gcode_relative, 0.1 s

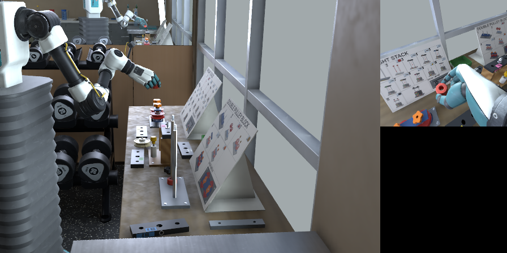R 423 -490 232, 66 -29 -69, -41 -91 -1, 16, tips 16 24 124, 16 67 126, 7 45 63, -10 43 56, -22 42 51. Base. Camera -1518 -1047 661, 94 19 -30, 20 -98 2

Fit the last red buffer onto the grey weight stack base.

G91 G1 X0.0 Y0.0 Z0.0 A0.0 B0.0 C0.0 S1.2
M100 (base) 0.0 0.0 -2.0
